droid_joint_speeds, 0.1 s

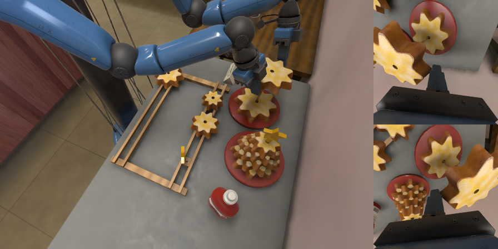R joints -41 34 75 -7 -84 49, 580 190 203, 40 20 -90, 9 96 25, 0. L joints 25 23 93 23 -102 -19, 593 360 203, 35 -26 -90, 7 96 -25, 0. Torso joints 828. Base. Camera 661 -264 712, -32 36 -88, 78 62 -3

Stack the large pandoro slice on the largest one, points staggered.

[0.00, -0.04, -0.17, 0.00, 0.21, 0.02, 1.00, 0.02, -0.03, -0.19, 0.02, 0.17, -0.11, 1.00, -0.001, 0.000, 0.000, 0.00]
